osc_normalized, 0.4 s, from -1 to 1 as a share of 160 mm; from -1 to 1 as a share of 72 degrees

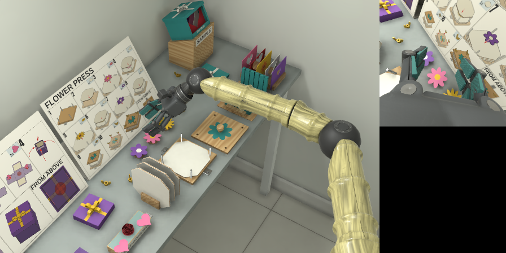R 699 -915 894, 70 29 -65, 36 -93 -3, 76. Base. Camera 348 272 2143, 12 -68 -72, -99 -17 0

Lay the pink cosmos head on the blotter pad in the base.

[-0.018, -0.003, -0.083, -0.013, 0.008, -0.001, -0.36, 0.000, 0.000, 0.000]
